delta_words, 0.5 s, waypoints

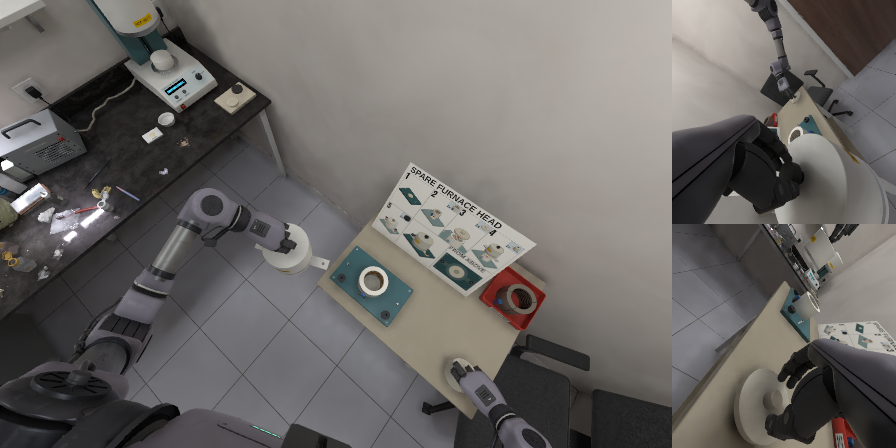R 392 912 -149, 22 96 19, -64 -1 77, 44, tips 15 18 124, 23 76 125, 5 76 125, -11 40 66, -27 37 59. L -148 695 216, 25 95 20, -85 12 51, 23, tips 15 -27 124, 22 -66 126, 5 -65 125, -12 -43 55, -28 -40 51. Base. Camera 1781, 0 93 36, 100 0 0

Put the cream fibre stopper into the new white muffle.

R left 1 down 11 tipaway 0 close 16t500507500i500490500m500490500r500500500l500500500 L up 1 close 15t506460481i498524490m500518491r500500500l500500500 B500500500
